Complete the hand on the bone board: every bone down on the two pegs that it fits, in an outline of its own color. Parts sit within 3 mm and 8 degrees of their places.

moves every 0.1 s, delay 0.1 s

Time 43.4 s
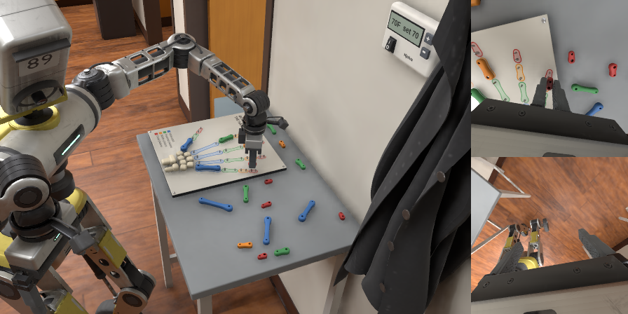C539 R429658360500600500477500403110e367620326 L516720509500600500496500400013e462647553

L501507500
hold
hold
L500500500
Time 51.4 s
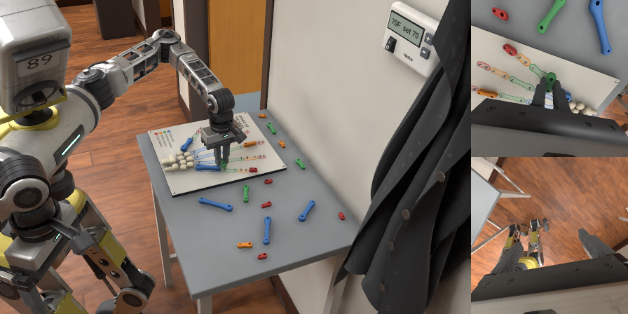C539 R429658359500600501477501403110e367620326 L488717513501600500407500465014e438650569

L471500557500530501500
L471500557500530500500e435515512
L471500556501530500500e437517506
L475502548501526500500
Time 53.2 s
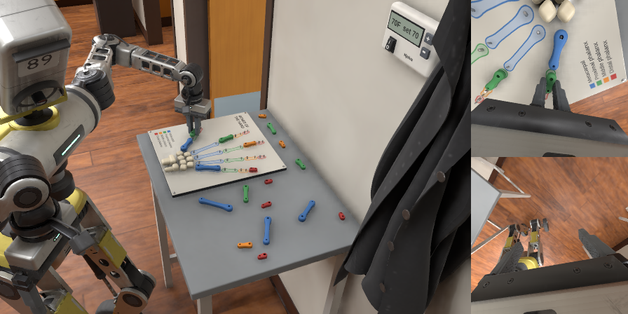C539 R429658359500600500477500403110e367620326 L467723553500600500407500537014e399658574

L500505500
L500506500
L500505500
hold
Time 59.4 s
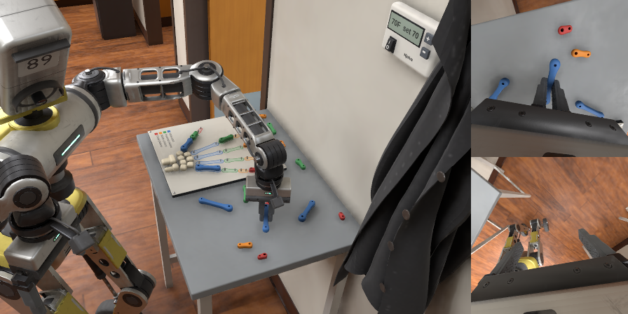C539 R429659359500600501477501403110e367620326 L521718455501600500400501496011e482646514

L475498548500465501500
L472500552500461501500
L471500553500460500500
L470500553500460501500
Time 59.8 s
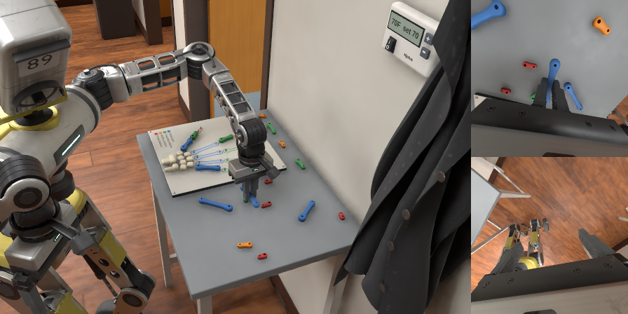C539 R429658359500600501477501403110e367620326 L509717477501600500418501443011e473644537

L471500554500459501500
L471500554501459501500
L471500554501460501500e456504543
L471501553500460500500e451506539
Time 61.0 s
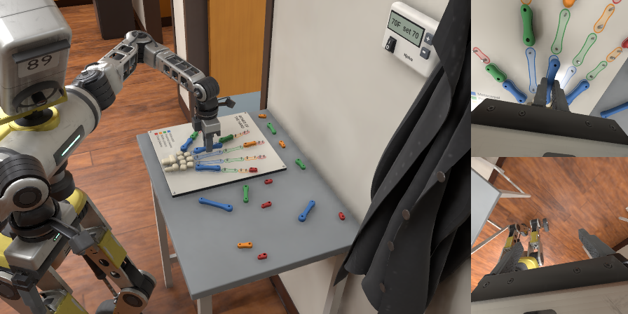C539 R429658359500600500477500403110e367620326 L480721528500600500538500407011e425654573

L500503500
hold
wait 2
L500501500
L500503500
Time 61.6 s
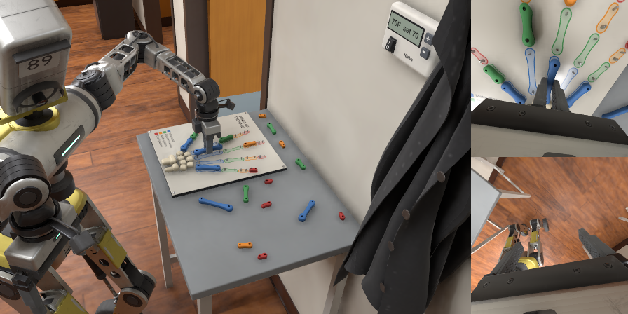C539 R429658359500600500477500403110e367620326 L480722528500600500538500407011e425654573

L500505500
L500505500
L500505500
L500506500
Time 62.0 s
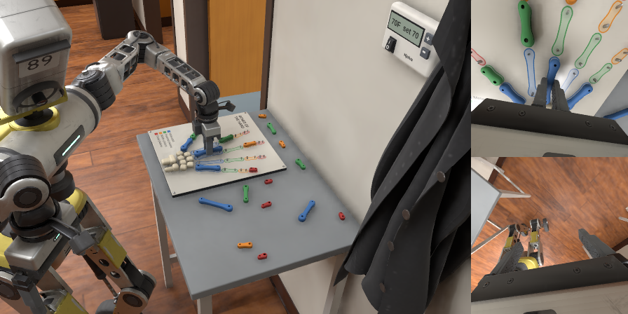C539 R429658359500600500477500403110e367620326 L480724528500600500537500407011e426654573

L500506500
hold
hold
hold
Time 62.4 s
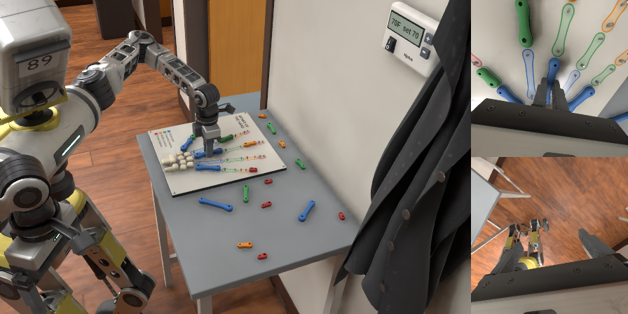C539 R429658359500600500477500403110e367620326 L480725528500600500537500407011e426654572

hold
L499501500500500500510
L499501500500500500508
hold
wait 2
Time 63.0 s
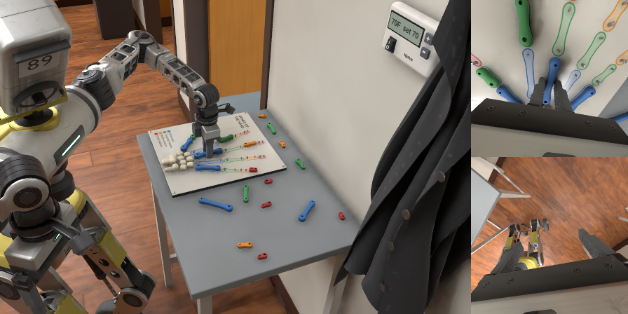C539 R429658359500600500477500403110e367620326 L480726528500600500537500407019e426654573

hold
L501490500
L501481499
L501480494500502500500
L502485487500505500500
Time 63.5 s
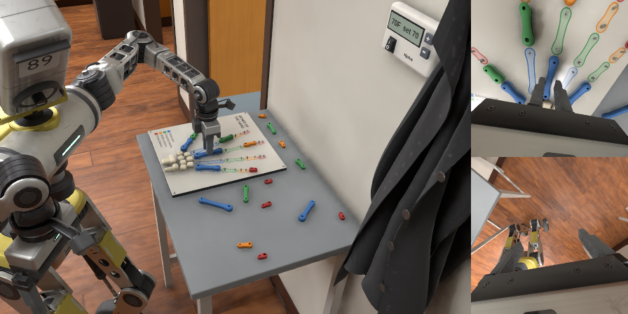C539 R429658359500600500477500403110e367620326 L480720527500600500536500407019e426654573

L504491469500512500500
L507496452500518500504
L508499441500523500500e555484476
L509500436500525500500e559481468
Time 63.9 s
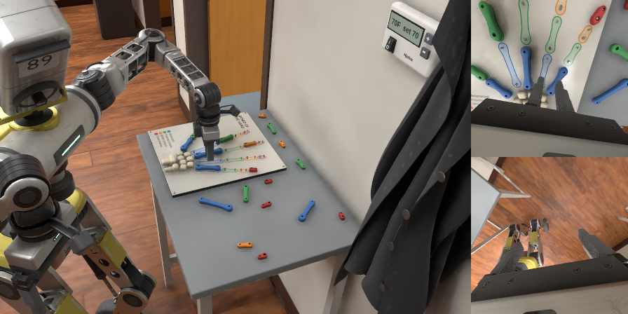C539 R429658359500600500477500403110e367620326 L483717508500600500512500401023e443649566

L509500434500525500500
L509500436499524500500
L507502444499521500500
L506504456499517500500
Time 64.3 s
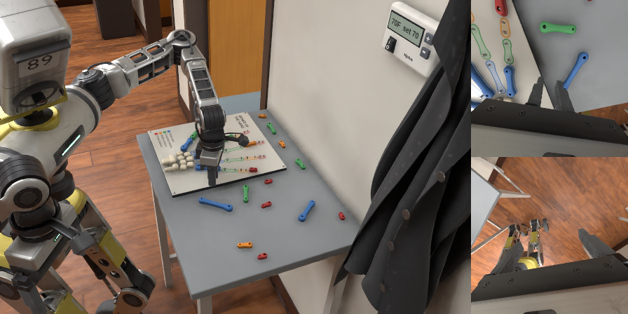C539 R429658359500600500477500403110e367620326 L487718481500600501477501403023e466644548

L504507472499511500500
L502509486499506500500
L501508495
L500506499
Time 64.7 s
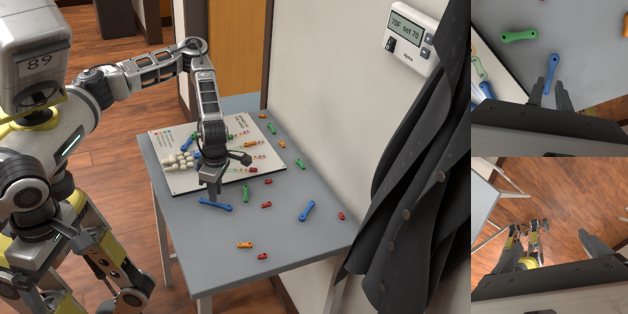C539 R429658359500600500477500403110e367620326 L488721473500600500466500406023e471645540

hold
hold
hold
L501507500e502499496
L501513500
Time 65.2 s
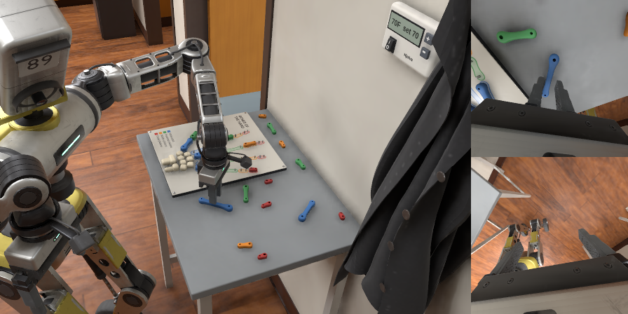C539 R429658359500600500477500403110e367620326 L488722473500600500466500406023e472645540

L501515501
L500514501
L499509500
L500504500
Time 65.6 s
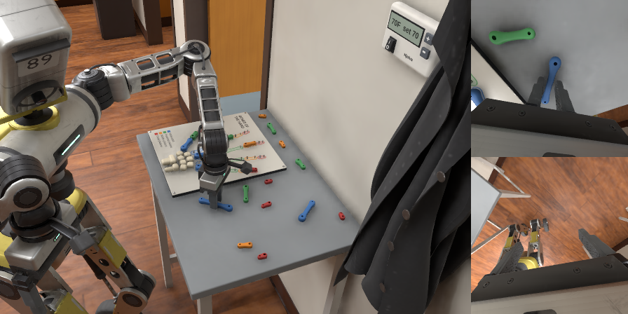C539 R429658359500600500477500403110e367620326 L488728474500600500466500406023e472647539

hold
hold
L500500500500500500477
hold
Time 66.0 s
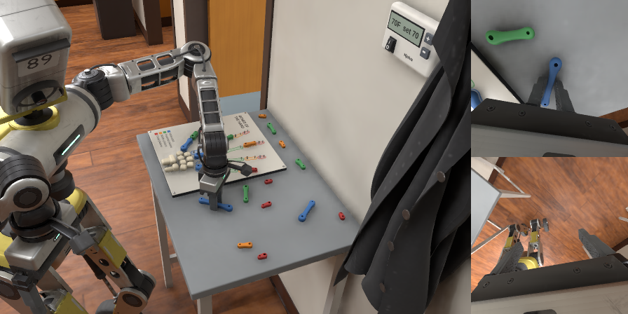C539 R429658359500600500477500403110e367620326 L488729474500600500466500406023e472648539

hold
hold
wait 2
L500487500
L499475500
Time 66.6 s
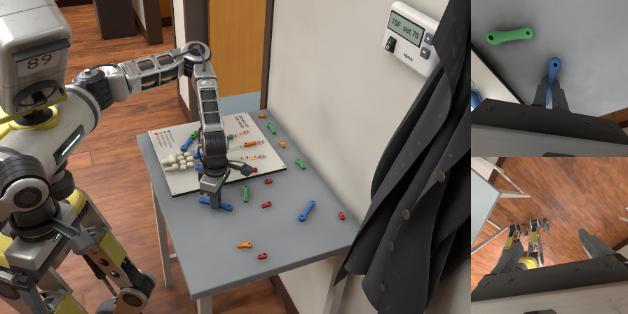C539 R429658359500600500477500403110e367620326 L488728474500600500466500406011e472647539

L499474504501504500500
L498480510501510500500
L496488523500523500500
L494494536500536500500
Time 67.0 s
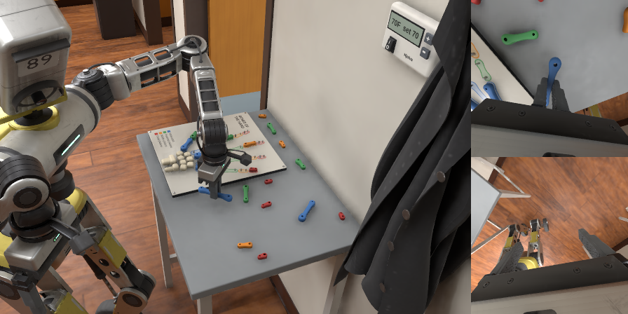C539 R429658359500600500477500403110e367620326 L488718477500600500455500411011e468644545

L493498545500544500500
L492500549500548500500
L491500550500550500500
L491500549501550500500
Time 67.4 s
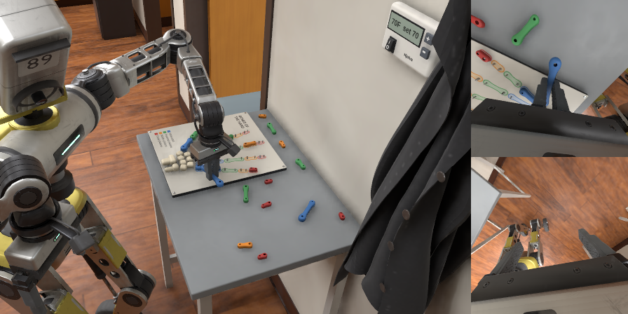C539 R429658359500600501477501403110e367620326 L484717496500600499409500458011e450647562

L492500548501549500500
L492500547501548500500
L492500547500548500500
L492501547501548500500
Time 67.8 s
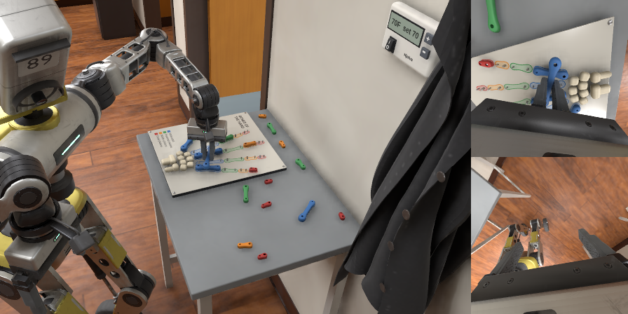C539 R429658359500600501477501403110e367620326 L480717517501600500404501529011e430652572

L493502543501544500500e462513507
L494504536501537501500e471512505
L497507524500525500500
L498509513500514500500
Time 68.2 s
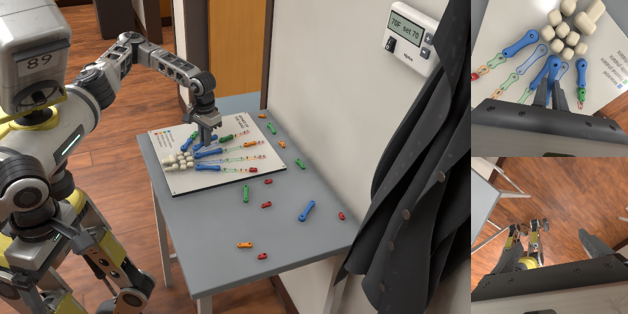C539 R429658360500600500477500403110e367620326 L477718535500600500437500577011e416656574

L499508505501506500500
L500507501501502500500
L500504500
hold
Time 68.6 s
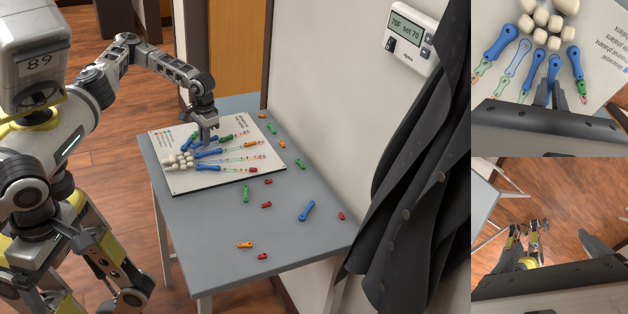C539 R429658359500600500477500403110e367620326 L477722537500600500444500583011e416656574

hold
hold
L500501499
L500502499
L500504500
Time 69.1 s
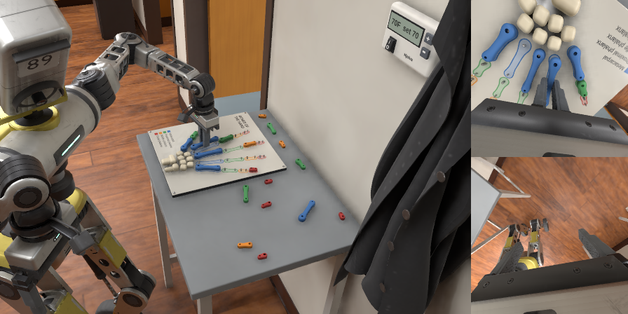C539 R429658359500600500477500403110e367620326 L477722537500600500444500583011e416656574

L500505500
L500506500
L500506500
L500505500
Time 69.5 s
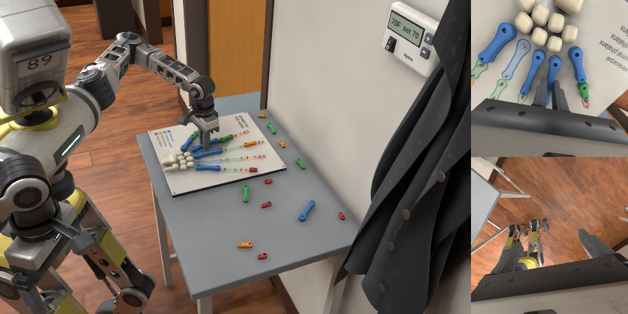C539 R429658359500600500477500403110e367620326 L477725537500600500444500583011e417656574

L500504500
hold
hold
L500501500499500500510
L500501500499500500508
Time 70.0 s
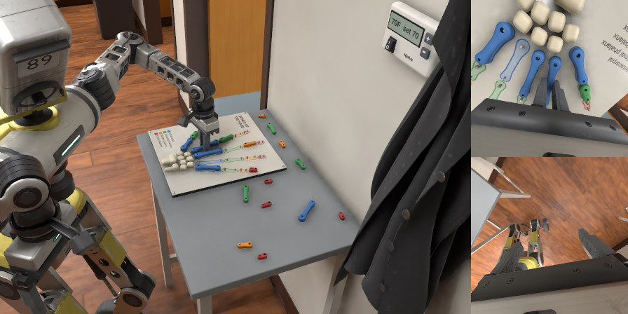C539 R429658359500600500477500403110e367620326 L477726537500600500444500583011e417656574

L500501501500500500500
hold
hold
hold
L500490500
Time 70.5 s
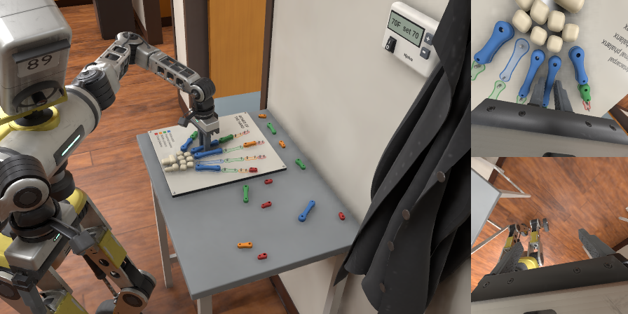C539 R429658359500600500477500403110e367620326 L477726537500600500444500583019e417656574

L500480499
L502480495500498500500
L506486489500495500500
L515492477500488500500
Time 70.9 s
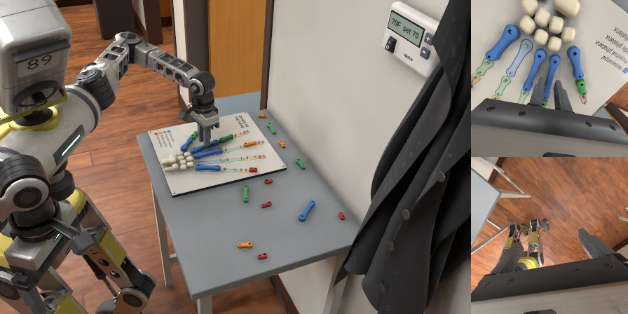C539 R429658359500600500477500403110e367620326 L478719536500600500442500581019e418655574

L523496464500481500504
L528498455500476501500
L530499452500474500500e558481476
L532500450500473500500
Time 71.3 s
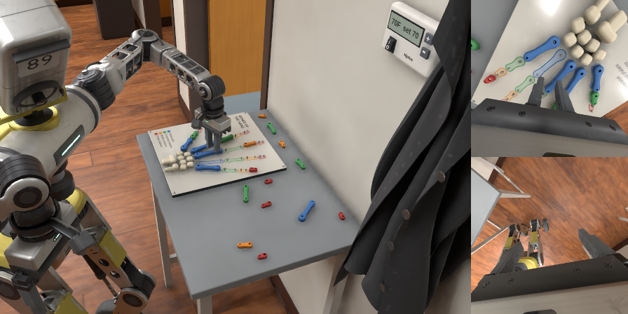C539 R429658359500600500477500403110e367620326 L488717519499600500421500561023e440649568

L532500450500473500500
L531501450499473500500
L530500452499474499500
L526502458500478499500
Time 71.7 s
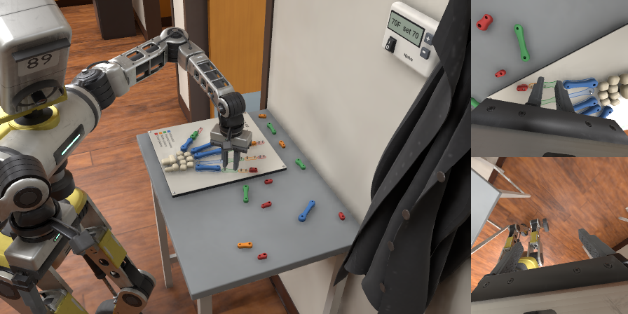C539 R429658359500600500477500403110e367620326 L502717498499600500403499524023e462644552

L521504466500482499500e525496469
L514507479500488499500
L507508490499494500500
L502508497
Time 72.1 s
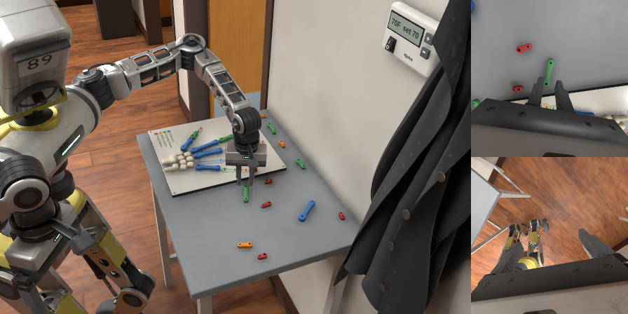C539 R429658359500600500477500403110e367620326 L510719485500600500400500501023e470644541

L501506500500500499500
L500503500
hold
hold
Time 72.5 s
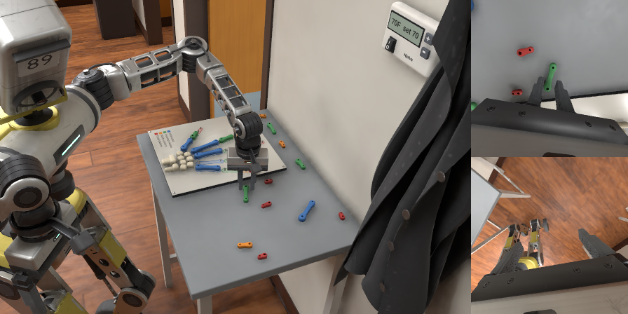C539 R429658359500600500477500403110e367620326 L510722485500600500400500501023e471644541

hold
L499507500
L499513500
L500515501
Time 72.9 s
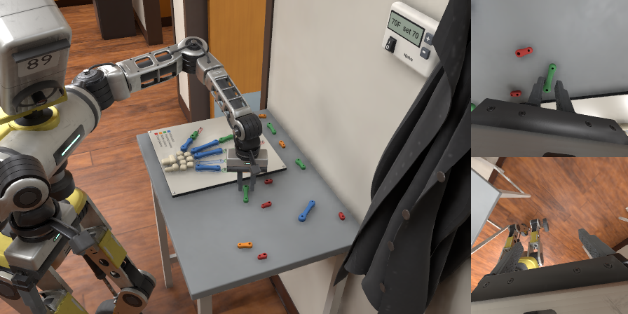C539 R429658359500600500477500403110e367620326 L510724485500600500400500501023e471646541

L500513500
L500509500
L500504500
hold
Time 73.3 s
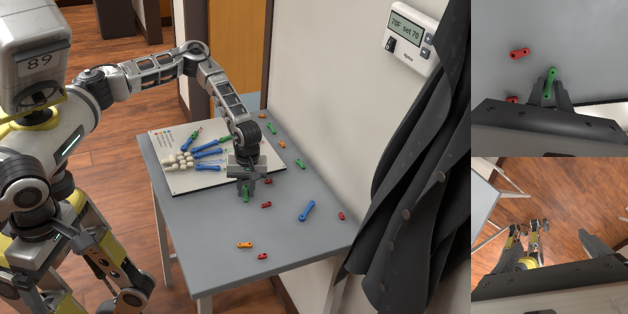C539 R429658359500600500477500403110e367620326 L510728485500600500400500501023e471647540

hold
L500500500500500501477
hold
L500500500500500500500
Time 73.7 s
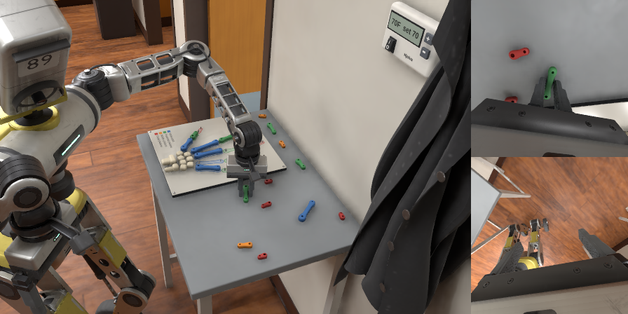C539 R429658359500600500477500403110e367620326 L510728485500600500400500501011e472647540

hold
hold
hold
L501487500
L500475501500499500500
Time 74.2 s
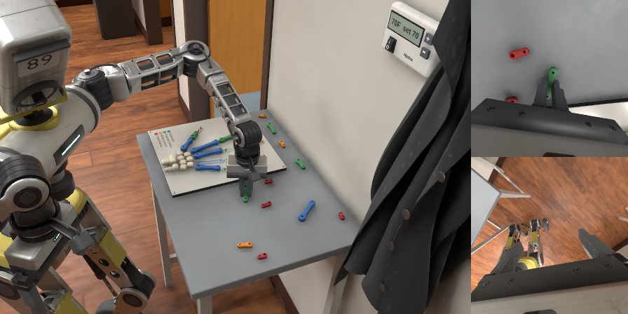C539 R429658359500600500477500403110e367620326 L510728485500600500400500501010e471647541

L499474504500496500500
L498481510500489500500
L496488522500475500500
L494494535500462500500e479496526
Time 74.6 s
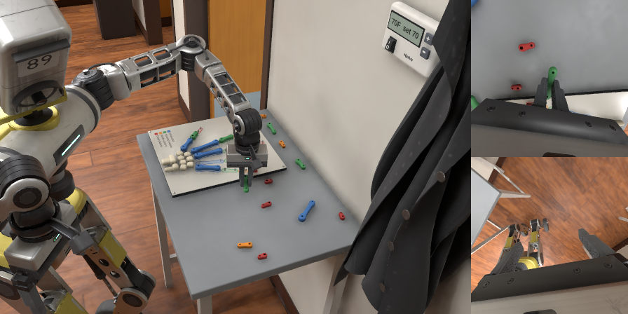C539 R429658359500600500477500403110e367620326 L509718488500600500401500488010e467644546

L492498544500452500500e474499529
L491499548500447500500e470502530
L491500549500446501500
L492500549500446500500
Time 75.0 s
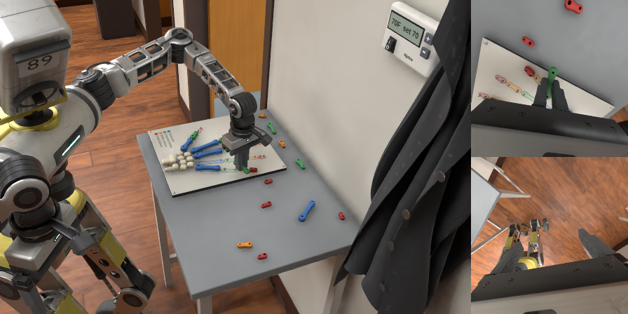C539 R429658359500600500477500403110e367620326 L506717508500600500435500424010e454645559

L491501549501446500500
L491501547500448500500
L493502541500455500500
L494504533500464500500
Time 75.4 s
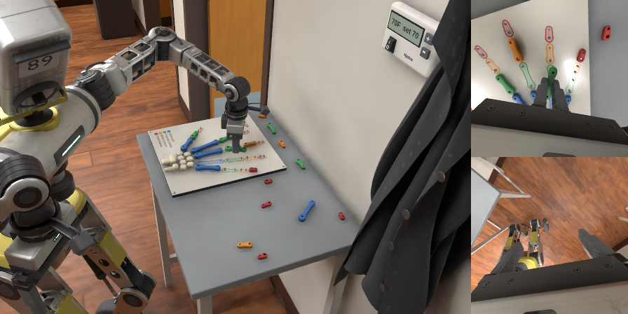C539 R429658359500600500477500403110e367620326 L502717528501600499508499400010e440649567

L496507521501477501500
L498510510501488501500
L500509503
L500506501
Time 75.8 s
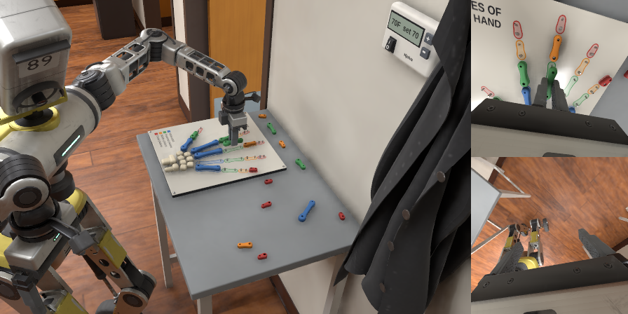C539 R429658359500600500477500403110e367620326 L500721536500600500538500407010e438651569

L500503500500500499500
hold
hold
hold
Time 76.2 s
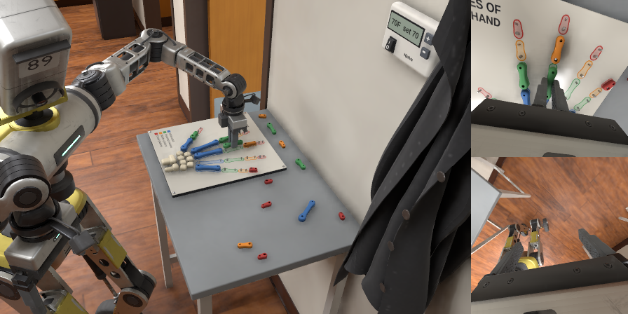C539 R429658359500600500477500403110e367620326 L500722536501600500538500407010e437651569

hold
L500502499
L501504499
L501505500
L500505500
L500505500
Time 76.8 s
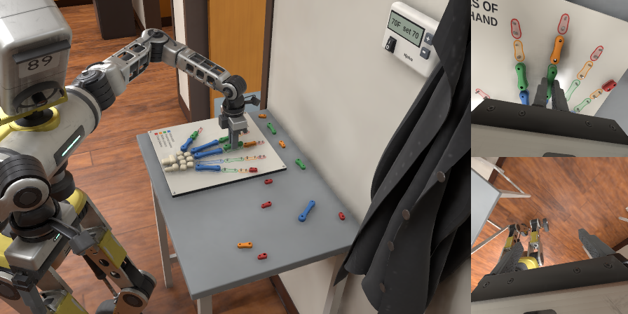C539 R429658359500600500477500403110e367620326 L500724536500600500538500407010e438651569

L500505500
L500505500
hold
hold
